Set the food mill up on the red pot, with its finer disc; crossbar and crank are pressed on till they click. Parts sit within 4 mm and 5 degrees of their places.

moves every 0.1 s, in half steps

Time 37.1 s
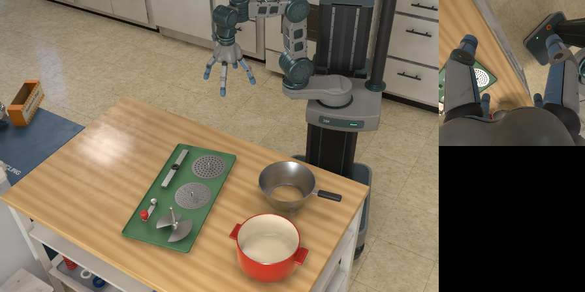C542 R488778661500600500596500473160t500407658i593500658m500593658r407500658e551722690

hold
R500494500
R500480500e500482500
R500464500e500464500
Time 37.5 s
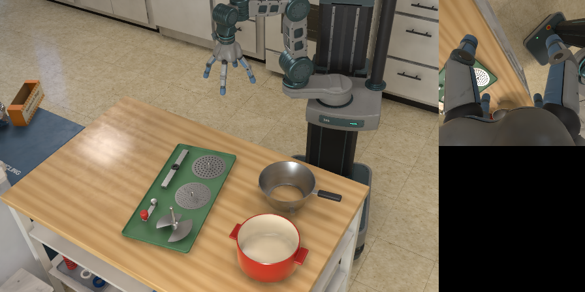C542 R488776660500600500596500473160t500407658i593500658m500593658r407500658e551721690

R500452500e500454500
R500456500e500454500
R500466500e499464502
R500482500e499482502
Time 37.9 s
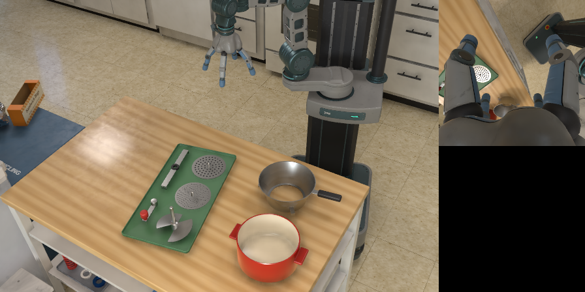C542 R488767661500600500596500473160t500407658i593500658m500593658r407500658e551712690

R500496500
hold
hold
hold
B501500497
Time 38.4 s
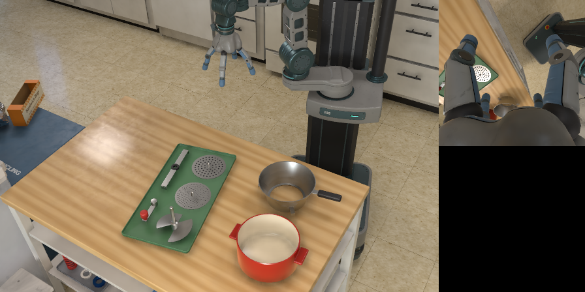C542 R488767661500600500596500473160t500407658i593500658m500593658r407500658e551711690

B504500487
B509500472
B513499457
B517499445
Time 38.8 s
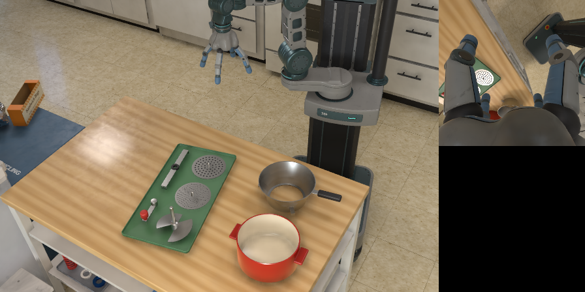C542 R484767666500600500594500466160t500407658i593500658m500593658r407500658e549711691

R499500502 B520499436
R499500502 B521499431
B522498429
R501500503 B522498431
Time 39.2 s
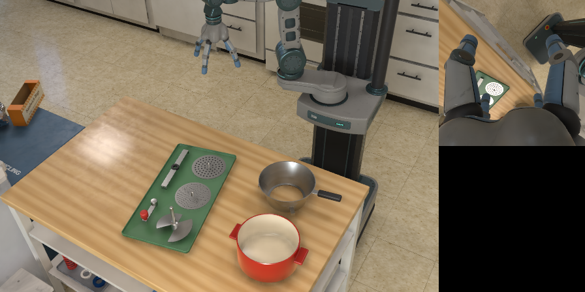C542 R475767683500600500585500447160t500407658i593500658m500593658r407500658e545711693

B520499437
B517499447
B514499457
R501500498 B509499470
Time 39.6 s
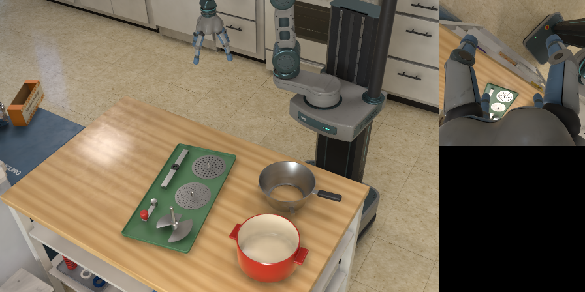C542 R471767697500600500575500434160t500407658i593500658m500593658r407500658e541711696

B505500486
R501498498 B507500503
B519500520
B534501535
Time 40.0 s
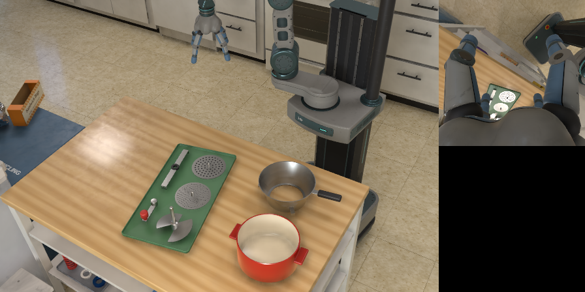C542 R469767695500600500575500433160t500407658i593500658m500593658r407500658e538711692

R496500491 B545502546
B547502547
B541501540
B529501527
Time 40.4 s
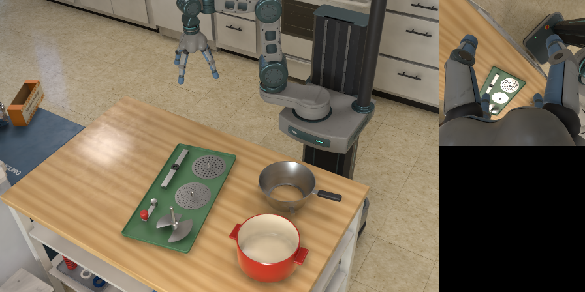C542 R455767662500600500583500444160t500407658i593500658m500593658r407500658e525711670

B513500513
R502500505
hold
hold
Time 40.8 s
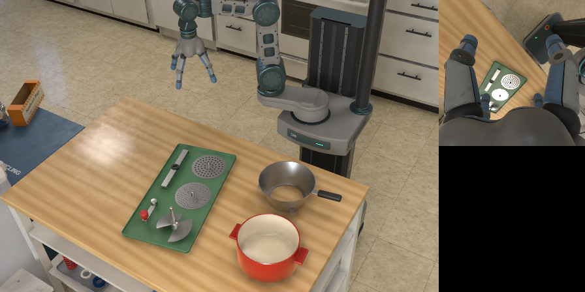C542 R454767657500600500584500446160t500407658i593500658m500593658r407500658e523711667

hold
hold
hold
hold
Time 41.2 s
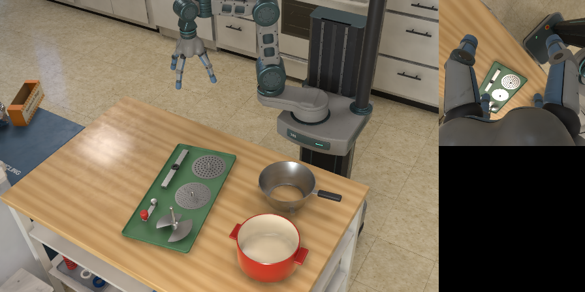C542 R454767657500600500584500446160t500407658i593500658m500593658r407500658e523711667

hold
R517506484498502499500t500512500i488500500m500488500r512500500e510500519
R538512463498506499500e525500525
R558520447496510498500t500511499i489500499m500489499r511500499e540500514
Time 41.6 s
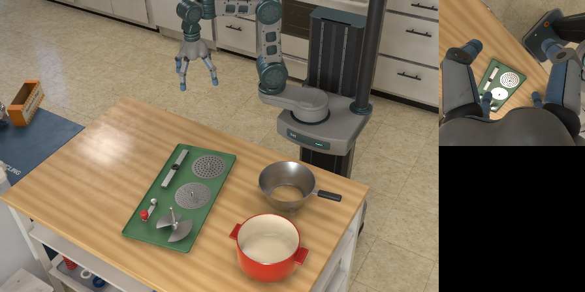C542 R459768652500600499582499443146t500418658i583500658m500583658r417500658e526711669

R569528430496512498500t500510499i490500499m500490499r510500499e550500504
R575532422496512498500t500512500i489500500m500489500r511500500
R579532424497512496500t500513500i488500500m500488500r512500500
R579530424499512497500t500513500i488500500m500488500r512500500
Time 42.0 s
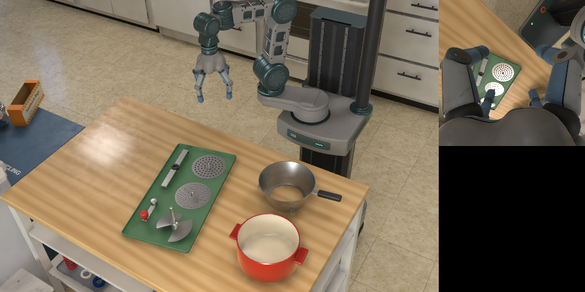C542 R475774636502600497577497436119t500432657i570500658m500570658r430500658e537712670

R575530422498512499500t500512500i488500500m500488500r512500500
R577530423498512499500t500512500i488500500m500488500r512500500e515510515
R577530423499512497500t500512500i488500500m500488500r512500500e501508514
R577530423501512498500t500512500i488500500m500488500r512500500
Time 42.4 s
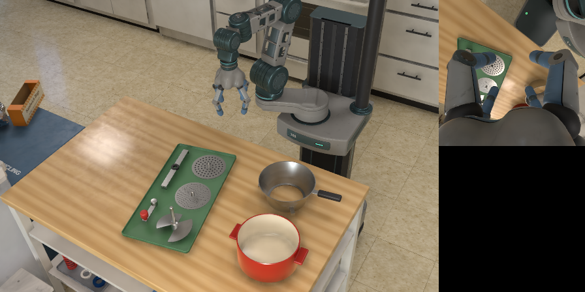C542 R492781620501600497570497429089t500448657i556500658m500556658r444500658e541714673

R576528420501512498500t500512500i488500500m500488500r512500500
R577528423499512497500t500505500i488500500m500488500r512500500
R577528423498512499500t500504500i495500500m500495500r505500500
R577528423498510499500i495500500m500495500r505500500
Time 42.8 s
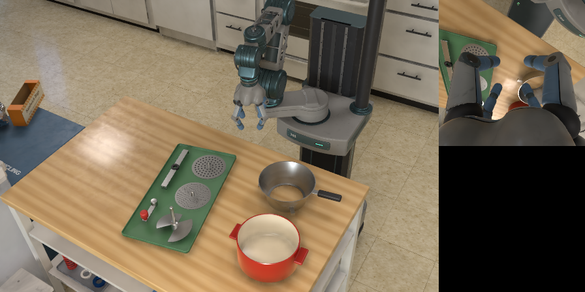C542 R508787603501600498563498423070t500456657i545500658m500545658r455500658e536716672

R578526421499512497500t500506499i493500498m500493498r507500498
R577526423499512497500t500501500i499500500m500499500r501500500
R577528423499512497500i499500500m500499500r501500500
R578528421498512499500i501500501m500501501r499500501
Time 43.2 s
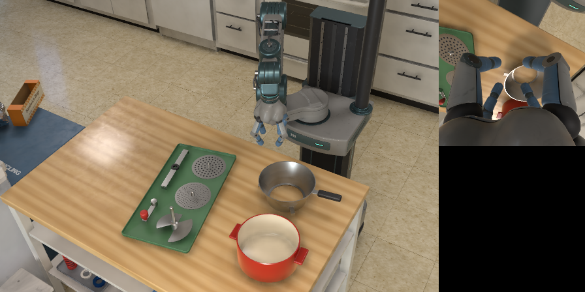C542 R524793587501600498556497417065t500458657i542500657m500542657r458500657e530715661

R578526421498512499500
R578526421500512500500
R576526420501512498500
R577528419500512500500
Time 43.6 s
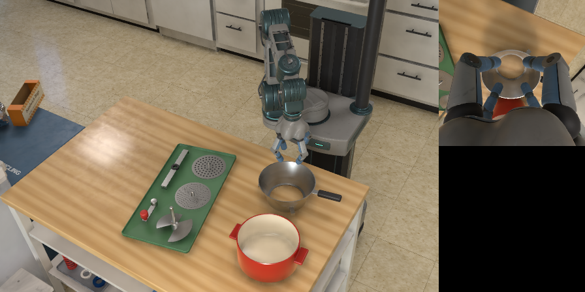C542 R541799570501600499548499412065t500458657i542500658m500542658r458500658e530712642

R578528421500512500500
R578526421500512500500
R577526423500512500500
R570524428500510500500
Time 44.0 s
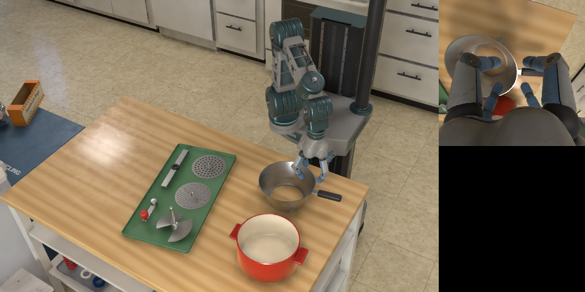C542 R557804554500600500540500408065t500458657i542500658m500542658r458500658e537711620

R560522439500510500500
R542516455
R527510471498504499500
R511504488
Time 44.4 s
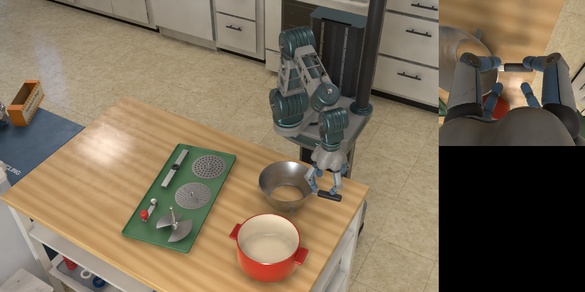C542 R565807546500600500536501407065t500458657i542500658m500542658r458500658e544712608

hold
R500500500
hold
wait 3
R503516495t500505500i494500500m500494500r506500500
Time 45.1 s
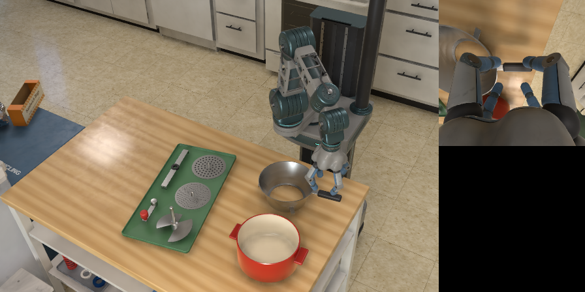C542 R566807545500600500536500407065t500458657i542500658m500542658r458500658e544712607

R506534489
R506548489t500505500i494500500m500494500r506500500
R504552493t500505500i494500500m500494500r506500500
R502542496t500505500i494500500m500494500r506500500
